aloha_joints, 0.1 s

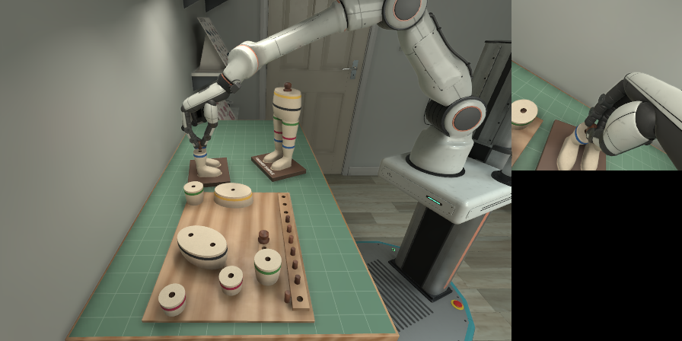R joints 27 35 79 -5 29 -11, 766 -332 147, 7 -3 -100, 90 -43 8, 0, tips 21 56 175, 34 76 178, 8 73 176, -14 61 79, -31 60 72. Torso joints 531. Base. Camera 910 464 492, -34 -79 -50, -92 39 1
[0.473, 0.610, 1.378, -0.080, 0.500, -0.185, 0.00, 0.021, 0.056, 0.175, 0.034, 0.076, 0.178, 0.008, 0.073, 0.176, -0.014, 0.061, 0.079, -0.031, 0.060, 0.072, 0.531, 0.000, 0.000, 0.000]

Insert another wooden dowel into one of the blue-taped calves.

[0.472, 0.616, 1.384, -0.077, 0.486, -0.181, 0.00, 0.022, 0.063, 0.173, 0.033, 0.071, 0.176, 0.008, 0.071, 0.175, -0.014, 0.061, 0.079, -0.030, 0.059, 0.073, 0.531, 0.000, 0.000, 0.000]
